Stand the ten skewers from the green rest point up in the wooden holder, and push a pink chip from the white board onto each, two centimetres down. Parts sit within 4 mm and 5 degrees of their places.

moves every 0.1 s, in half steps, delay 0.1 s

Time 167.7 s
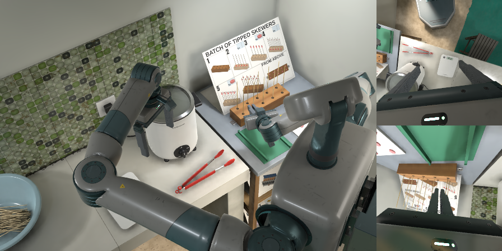C548 R542855594482547587403504478007e629794551 L455782492500600500447500415128e429725411

R607546504423478469500
R604544509423480469500
R596538511429482474500
R586532512436484478500
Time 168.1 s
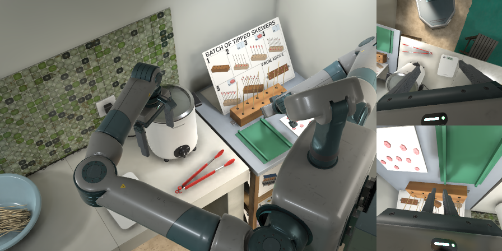C548 R560864595485582556408509462023e639763560 L455782492500600500447500415128e429725411

R578528512441486481500
R574526513445486480500
R572528513445486480500
R562526508452486482500
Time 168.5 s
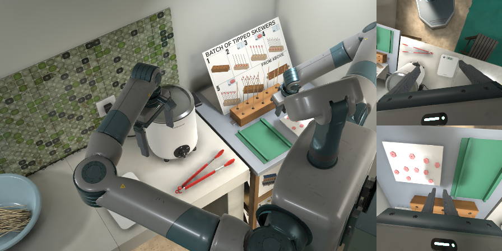C548 R574870598493597523413505452023e640749561 L455782492500600500447500415128e429725411

R549520503461488488500
R531510498475492492500
hold
hold
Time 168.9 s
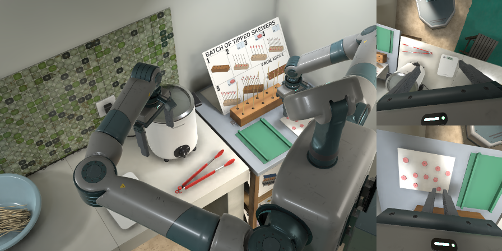C548 R582873599499600501416500446023e639753561 L455782492500600500447500415128e429725411

hold
R501498498500500500500
hold
hold
R501498498500498500500
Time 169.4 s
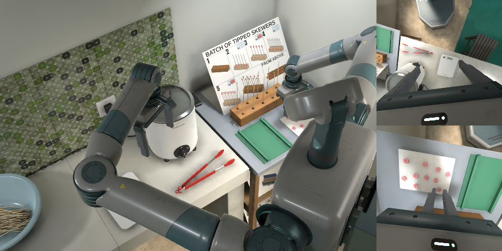C548 R582873599500600500416500446023e639754561 L455782492500600500447500415128e429725411

R501500498500490500500
R501504498500476500500
R501510498500460500500
R502516499500450500500
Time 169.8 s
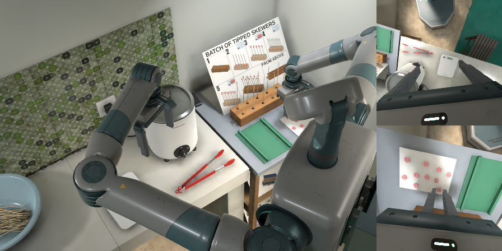C548 R582874599500600500419500441023e639754561 L455782492500600500447500415128e429725411

R502520499500458500500
R501522498500470500500
R501518498
R499514498502494499496
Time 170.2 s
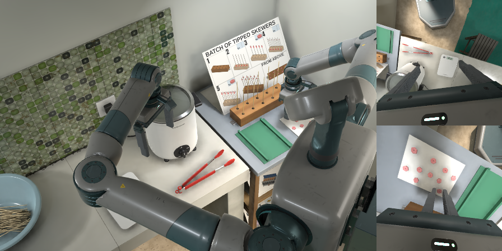C548 R582878599500600499437499423023e638757561 L455782492500600500447500415128e429725411

hold
R499502498502500499496
R501498498500500500496
R501498498500500500496
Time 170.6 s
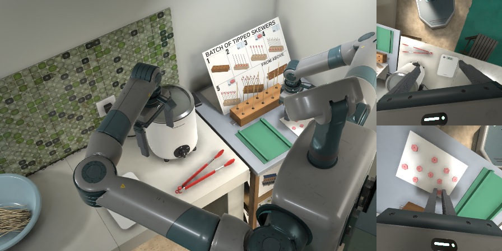C548 R582880599500600500439500421016e638759561 L455782492500600500447500415128e429725411

hold
R501498498500500500496
R501498498500500500505
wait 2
R501492498
R502482499
R504466507501500502500
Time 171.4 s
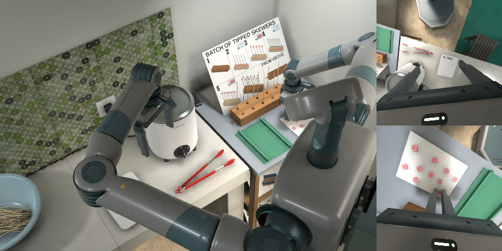C548 R582879599500600500439500421015e638759561 L455782492500600500447500415128e429725411

R509450518499500502500
R516432535497502503500
R523416552495502504500
R527406567495502505500
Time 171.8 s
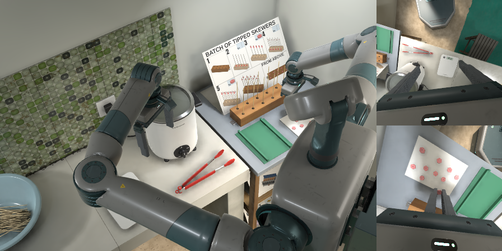C548 R584871604499600499438498421015e639754562 L455782492500600500447500415128e429725411

R528400579493500504500
R526396588492500502500
R521396590490500501500
R512396588492500500500
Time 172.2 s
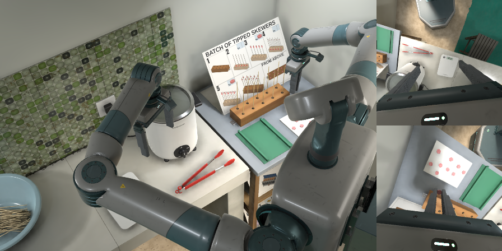C548 R589854618496600494438493422015e639747562 L455782492500600500447500415128e429725411

R502396582491498498500
R483396573e424556527
R461402563499500496500
R439416548507502494500
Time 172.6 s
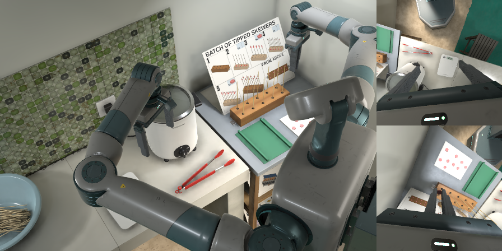C548 R588836633496599489439489422015e632755565 L455782492500600500447500415128e429725411

R425436535513502494500
R425462521517500493500
R434484510517500495500
R455500502
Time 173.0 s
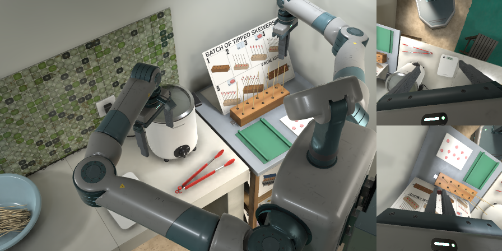C548 R576826639499600495438496421015e621759568 L455782492500600500447500415128e429725411

R475506499508500500500
hold
hold
hold
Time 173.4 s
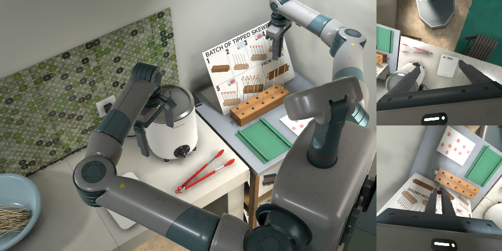C548 R571827640500600500438500421015e619760568 L455782492500600500447500415128e429725411

hold
R505498495
R510500491
R515502488
R519504485500502500500
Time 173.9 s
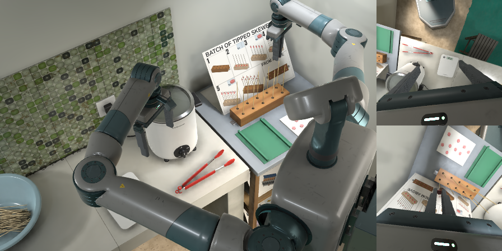C548 R572828639500600500438500421015e620760568 L455782492500600500447500415128e429725411

R515504488
R508506492
R503506495
R501506496
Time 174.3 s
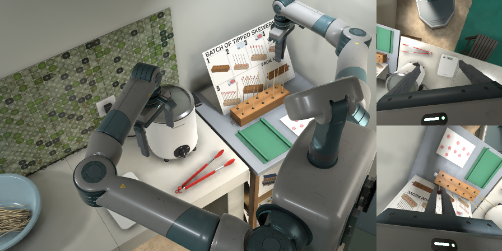C548 R574829638500600500438500422015e623759567 L455782492500600500447500415128e429725411

R501504496
hold
hold
hold
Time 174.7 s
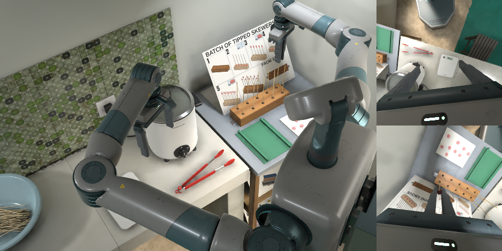C548 R574829638500600500438500422015e623759567 L455782492500600500447500415128e429725411

R501502498
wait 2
R501496496
R501492496500502500500
R501488498500514500500
R501484502500530500500
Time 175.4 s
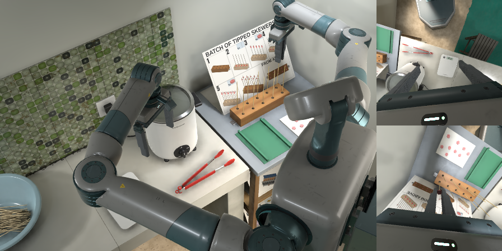C548 R574829638500600500437500422015e623759567 L455782492500600500447500415128e429725411

R499484504500552500500
R498488507500570500500
R498494507500582500500
R498496509502584499500
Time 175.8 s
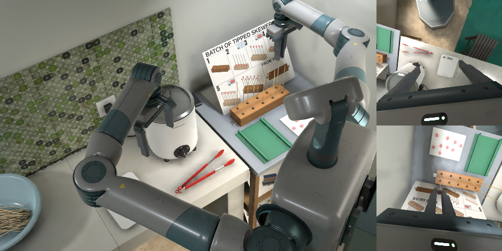C548 R574827639500600500416500446015e622759568 L455782492500600500447500415128e429725411

R500496506502572499500
R499496504502554499500
R500496500500532500500
hold
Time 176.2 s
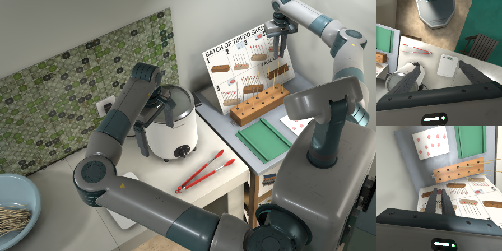C548 R573827641500600500401500485015e620761568 L455782492500600500447500415128e429725411

hold
hold
R504498491
R504500484
R505502480
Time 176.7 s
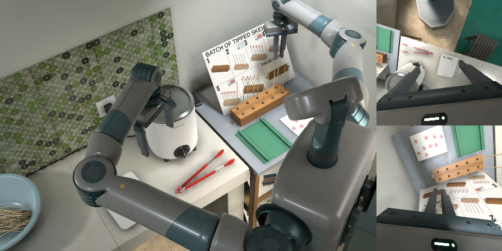C548 R573827641500600500401500488015e619761568 L455782492500600500447500415128e429725411

R504504478
R504506484
R504506491
R503506495
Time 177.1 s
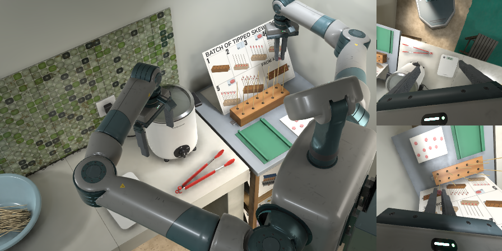C548 R574828638500600500401500488015e623760567 L455782492500600500447500415128e429725411

R501504496
R499504496
hold
hold
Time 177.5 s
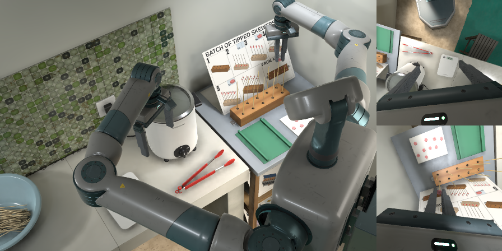C548 R574829638500600500401500488015e623760567 L455782492500600500447500415128e429725411

hold
R501502498
hold
hold
R501496496
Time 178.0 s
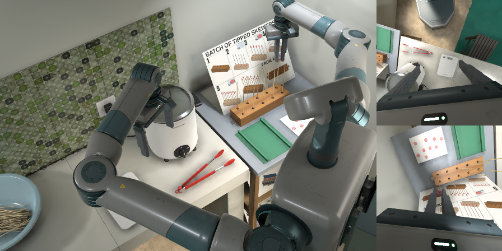C548 R574830638500600500401500488015e623761567 L455782492500600500447500415128e429725411

R501492496500498500500
R499486498500486500500
R498484501500470500500
R496484501500448500500
R492490500500430500500
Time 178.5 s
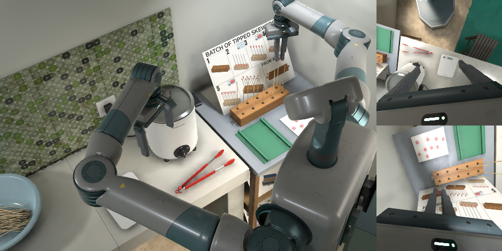C548 R574828638500600500402500481015e622760567 L455782492500600500447500415128e429725411

R490494503502418499500
R488496503502418499500
R490496503502430499500
R494496500500446500500
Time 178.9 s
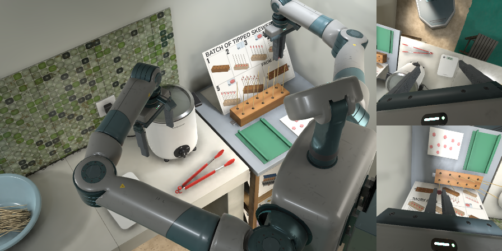C548 R572827639500600500420500440015e620761568 L455782492500600500447500415128e429725411

R498496499500466500500
hold
hold
hold
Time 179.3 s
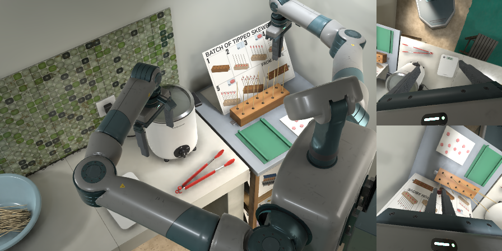C548 R571827640500600500438500422015e619761568 L455782492500600500447500415128e429725411

hold
R504498493e499494502
R509500489e506492500
R517502485
R519504485
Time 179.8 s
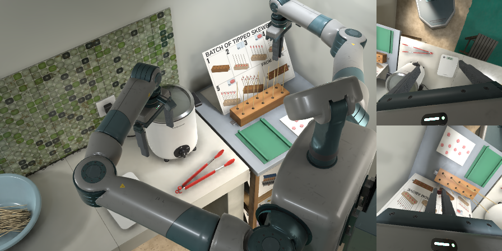C548 R571827639501600500438500422015e620760568 L455782492500600500447500415128e429725411

R515504488
R508506492
R503504495
R501506496
